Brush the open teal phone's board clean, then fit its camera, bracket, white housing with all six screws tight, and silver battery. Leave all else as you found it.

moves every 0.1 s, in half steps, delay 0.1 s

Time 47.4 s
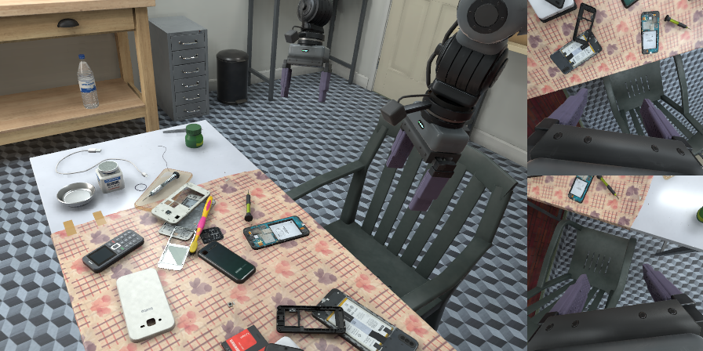C534 R530604495493593463412511546094e578516576 L563594386488599509489489599094e625505334

hold
B502496500
B507485500
B514472500
B519460500
B523453500
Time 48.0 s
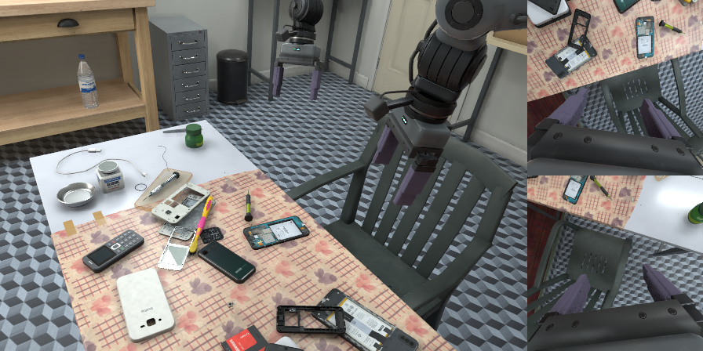C534 R520604501493593463412511546094e568516583 L553594392488599509489489599094e615505340

B524451500
B523453500
B519460500
B514471500
B507485500
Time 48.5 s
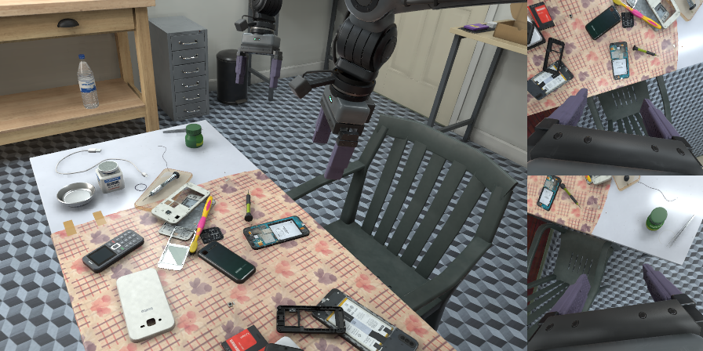C534 R497604516493593463412511546094e546516597 L530593406488599510489489599094e592505354

hold
hold
hold
hold
hold
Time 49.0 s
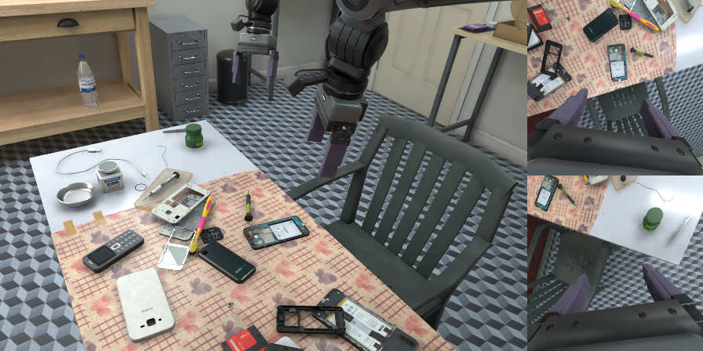C534 R497604516493593463412511546094e545516597 L530594406488599509489489599094e592505355

hold
hold
R495498477493506498460 L497502503508512503460
R490498452487510495460 L496506507518524508460
R488498432483512494460 L494510505524530514460
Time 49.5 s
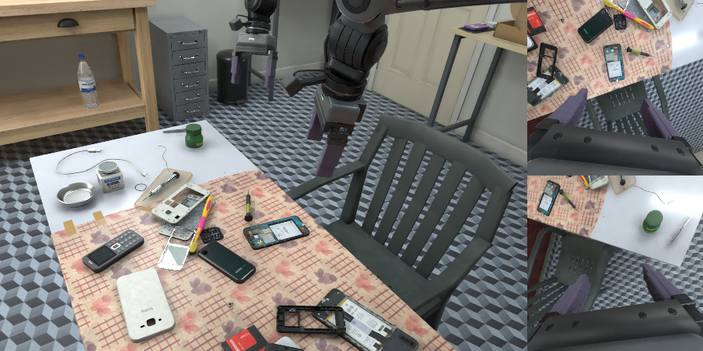C534 R496604511493591459414515548094e543518596 L529594407487598517499483598094e594506353

R484496424480514494500 L491510508529534519500
R485496416478514494460 L488510511530538527500
R483496409476512492460 L488512511526538533460
R482494402476510492500e493574449 L490510510524536540460
R480494396475506493500e492574439 L487510509521534546460
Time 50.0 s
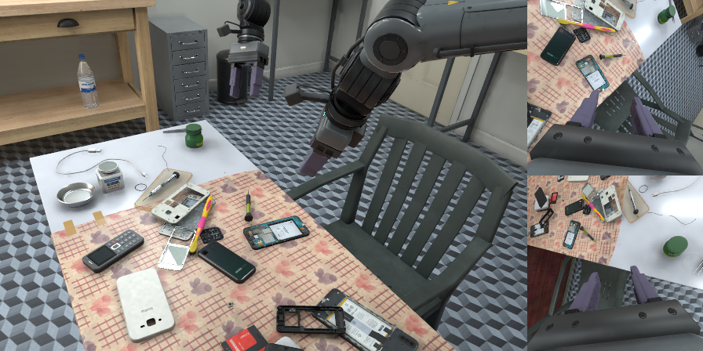C534 R491603487493581442422532553052e541534585 L526597410474584547539465585043e608512346

R481494389476504495500e487568433 L487510507514532550460
R480494387477500496500e483560426 L486510505507528551472
R477494387480496499500e480554420 L487510504502522550500
R479494386480494502500 L489508502498516548500
R480494385483490505500 L491508503496512542500
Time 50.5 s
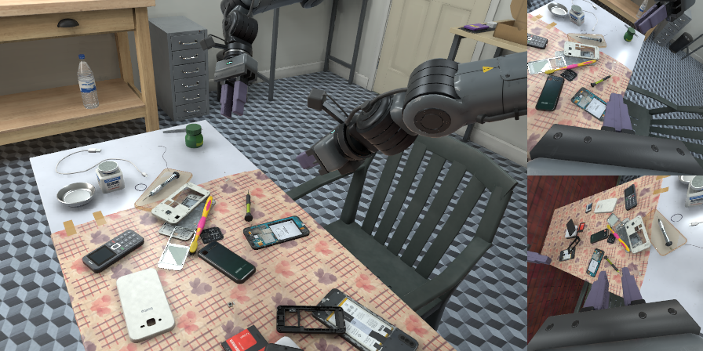C534 R486602459496569427422543546026e537548568 L523600411455566560569483570000e616518345

R479494386487488509500 L494506503495508532500
R476494386490486515500 L494502500496504520500
R477496390492484518500
R478496395495484521500
R480496399495484524500
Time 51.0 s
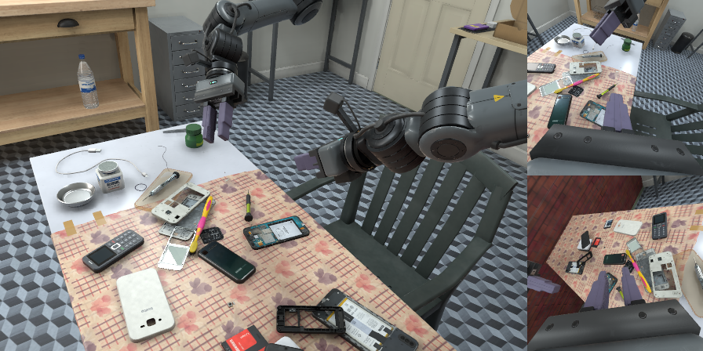C534 R479600424499560420411536528026e526554539 L522601412445557561575500567000e621523345

R482498405498484527500
R482498413499486528500e483494423
R483498420500488530500
R484500427499488528500
R485498437500490527500
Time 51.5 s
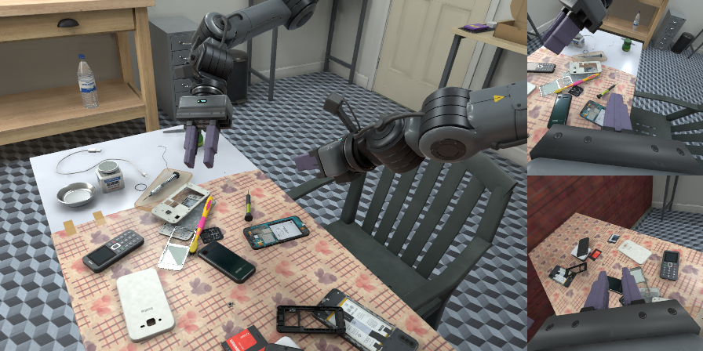C534 R474600400495558419402511514026e520551518 L522601412445557561575500567000e621523345

R486498450501492521500
R493498471501496513500
hold
hold
hold
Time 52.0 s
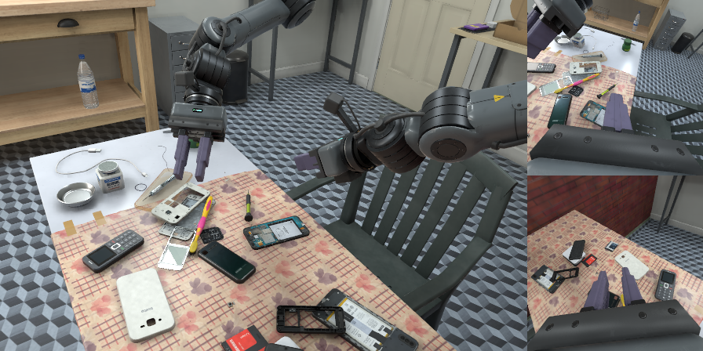C534 R472600393492558419401500510026e519549512 L522601412445557561575500567000e621523345

R500502500
R500508500e503510500 L500508500e497504500
R500522500e503524500 L500522500e497518500
R501536501e501536501 L500534500e500534500
R500544500e501542501 L500544500e499542501
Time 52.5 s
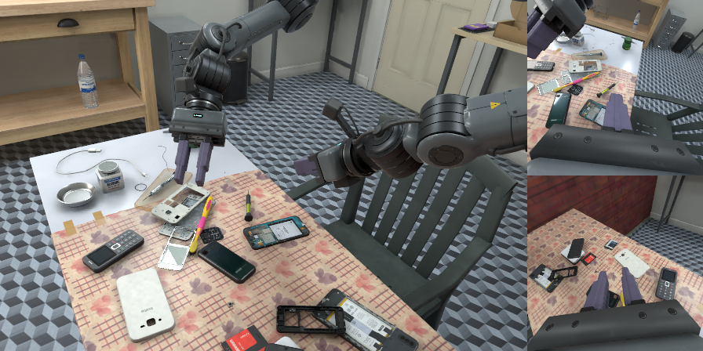C534 R472604393492558419401500510026e519554512 L522605412445557561575500567000e621527345

R500552500e501544499 L500554500e497548503
R500550500e501544499 L500552500e498548504
R500542500e501542501 L501542501e500542500
R501540499e500542500 L500540500e500542500
R500542500e500542500 L500542500e500544500
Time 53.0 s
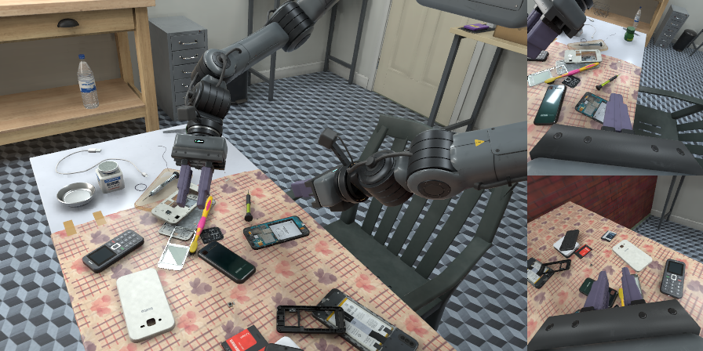C534 R472618393492558419401500510026e520566511 L522619412445557561575500567000e621539345

R500542500e500542500 L500540500e500542500
R500542500e500542500 L500542500e500542500
R500540500e501542501 L500542500e500542500
R500532500e500540503 L500534500e501538499
R500520500e498532504 L500520500e502526496
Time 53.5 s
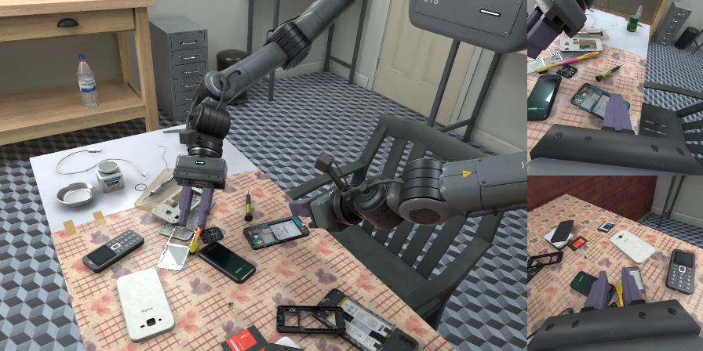C534 R473629393492558419401500510026e520577511 L522630412445557561575500567000e621551345

L500506500e500510497
hold
hold
hold
hold
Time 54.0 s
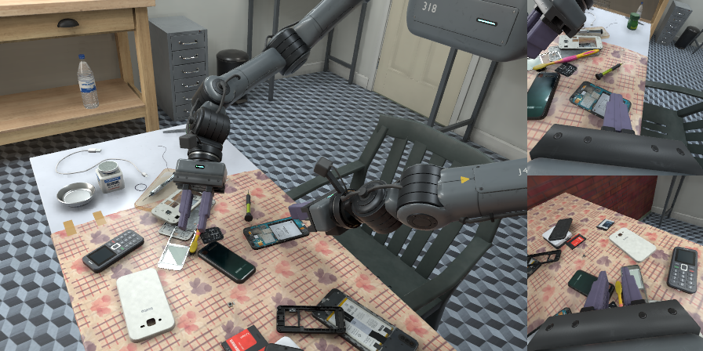C534 R472629393492558419401500510026e519579512 L522631412445557561575500567000e621552345

R501506499500500500494 L500504500
R500512500 L500508500
R500520500 L500516500
R501528499499500501500 L500522500
R501532499 L500526500
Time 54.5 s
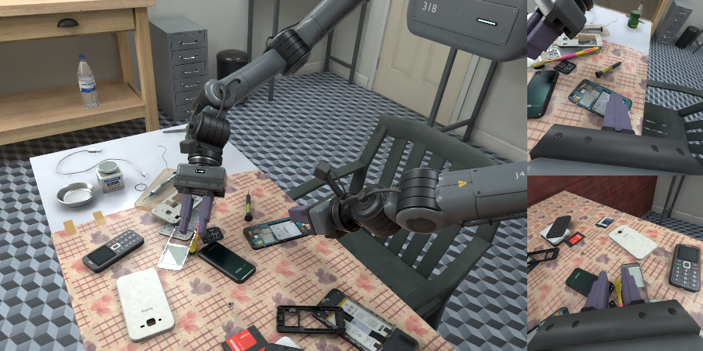C534 R472633393491557418401500510020e520580510 L522634412445557561575500567000e620554346

R500530500 L500530500
R500524500 L500526500
R500518500 L500520500
R500512500 L500516500
R500506500500500500480 L500512500499500499500
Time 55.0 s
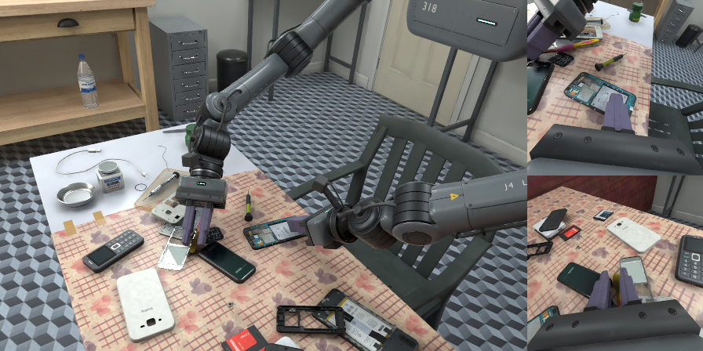C534 R472639393491557418401500510020e521580509 L522640412445557561575500567000e619556347

R500502500 L501508499
L501506499
R500494500 L503506500
R501488501 L503506500
R504478502500502500500 L503508500
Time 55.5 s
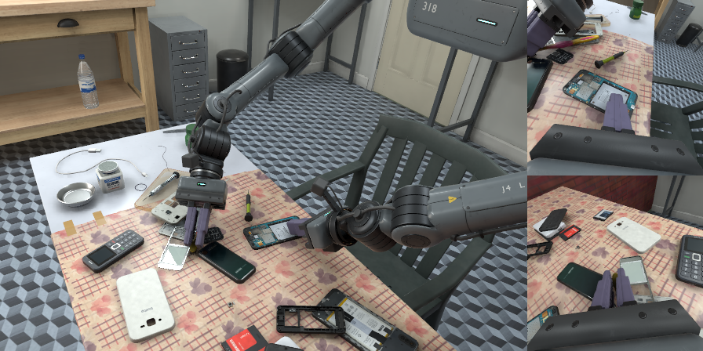C534 R472639393491557418401500510012e521580509 L522641412445557561575500567000e619557348

R514470503
R534474510501508499500 L506510500
R555482515503512497500
R574492518504516499500e544540550 L507510502500500497500
R583500521504520499500e553544549
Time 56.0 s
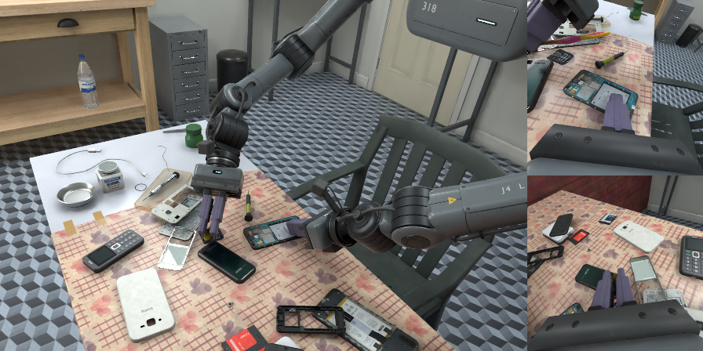C534 R484632396484559421402500519012e527586520 L521641412445557561575500566000e619557348

R591502522504520499500e558540547
R594502522504520499500
R590502523503520500500
R580502521503518500500
R560500515503514500500
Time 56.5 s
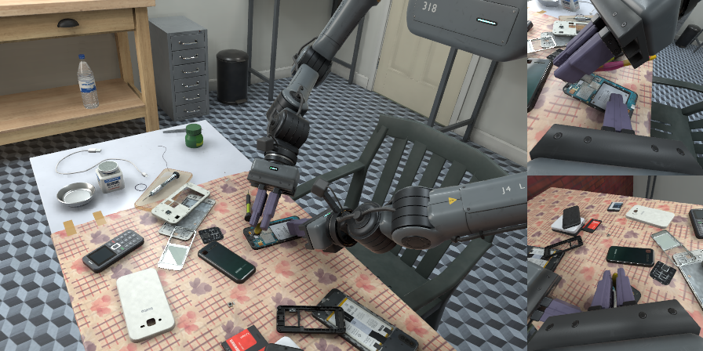C534 R508633402471562427407500537012e541595530 L522641412445557562575500566000e619557348

R538500508501510499500 L504510502
R517500503
hold
hold
hold
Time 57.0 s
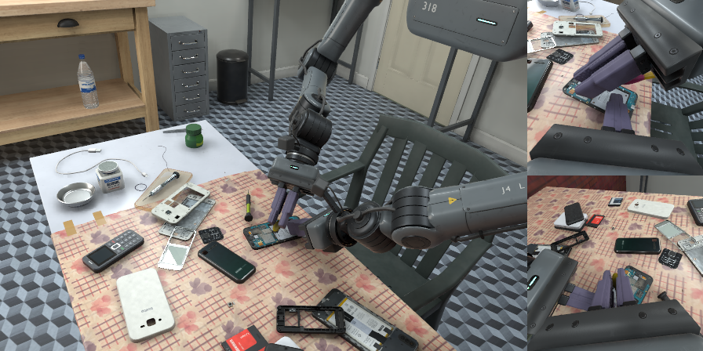C534 R513633403468562429409500541012e543596532 L522641412445557561575500566000e619557348

hold
hold
R503500500
hold
R503502500
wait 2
R501500501
R501502501
R501508501
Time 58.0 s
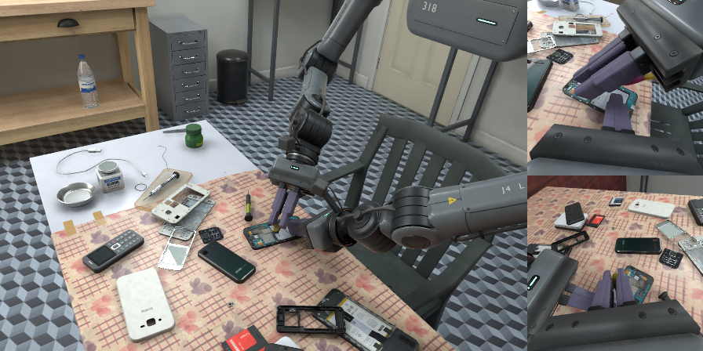C534 R513633403468562429409500541012e543596531 L522641412445557561575500566000e619557348

R501516501
R501522501
R499522501e507504496
R500518500e507504496
R501514501e503502497
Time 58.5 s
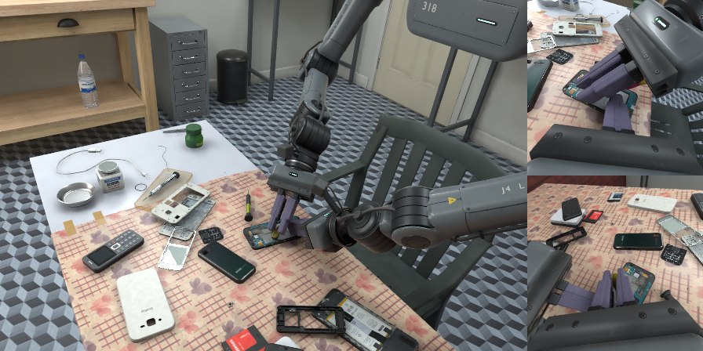C534 R513638403468563429409500541012e544597531 L522641412445557561575500566000e619557348

R501508501
R495506513503498500500
R488506531
R479506547
R476504550
